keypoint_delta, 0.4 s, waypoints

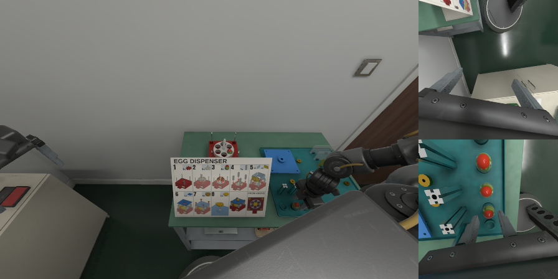R 414 713 272, 0 100 0, 13 0 -99, 42. L -403 315 166, 0 100 0, -39 0 -92, 110. Base. Camera 776, 0 73 69, 100 0 0

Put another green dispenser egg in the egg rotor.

R501518499 L500500500 B500500500
